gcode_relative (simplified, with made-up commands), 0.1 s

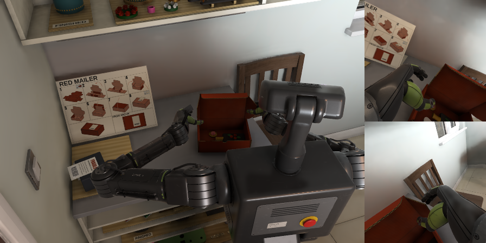R 551 -99 946, 72 49 -50, 56 -83 1, 42, tips 15 18 124, 24 73 125, 7 76 125, -10 42 59, -22 40 54. L 525 167 948, 48 -72 -50, -83 -55 0, 59, tips 15 -10 124, 23 -84 125, 6 -84 125, -10 -40 66, -21 -39 60. Base. Camera -445 299 1794, 75 -6 -66, -11 -99 -3

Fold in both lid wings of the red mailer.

T1 G91 G1 X-9.6 Y-2.0 Z0.9 A0.0 B0.0 C2.2 S59.8
T2 G91 G1 X1.8 Y3.5 Z-0.7 A0.0 B0.0 C-2.6 S60.0
